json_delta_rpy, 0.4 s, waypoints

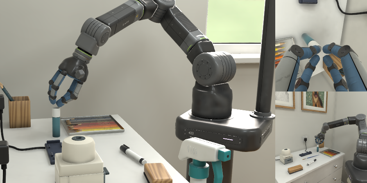R 406 -393 120, 34 -36 -87, -8 -93 35, 16, tips 0 -15 147, 15 0 147, 0 17 147, -15 0 147. Camera 1487 440 438, -87 -44 -21, -46 89 3

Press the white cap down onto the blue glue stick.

{"arm": {"position": {"x": 0.0, "y": -0.1, "z": -3.0}, "grip": 0.00, "thumb": {"thumb_x": 0.0, "thumb_y": 8.4, "thumb_z": 0.0}, "index": {"index_x": -9.9, "index_y": 0.0, "index_z": -0.4}, "middle": {"middle_x": 0.0, "middle_y": -8.7, "middle_z": 0.1}, "ring": {"ring_x": 9.8, "ring_y": 0.0, "ring_z": -0.4}}}
